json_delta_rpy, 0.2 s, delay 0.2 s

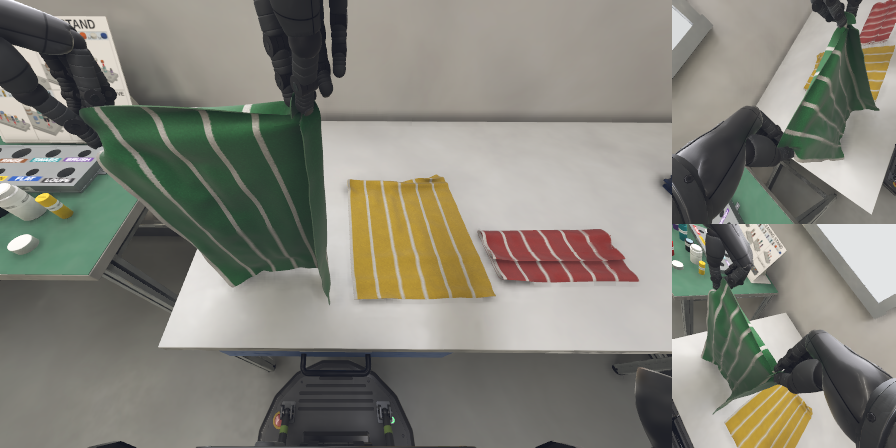R 352 35 1191, 2 2 -100, 86 51 3, 0, tips 15 38 126, 22 51 126, 3 52 126, -13 47 122, -28 49 110. L 366 262 1143, -6 -1 -100, -81 58 5, 0, tips 15 -40 126, 21 -52 126, 4 -48 126, -12 -47 122, -28 -49 109. Base. Head 0 47. Camera 128 2 1295, 59 0 -81, 0 -100 0

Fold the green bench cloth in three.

{"right": {"position": {"x": -10.8, "y": -2.8, "z": 6.6}, "rotation": {"roll": -0.4, "pitch": 0.9, "yaw": -0.8}, "grip": 0.01}, "left": {"position": {"x": -16.4, "y": 1.0, "z": 23.0}, "rotation": {"roll": 0.1, "pitch": -1.5, "yaw": 4.1}}}
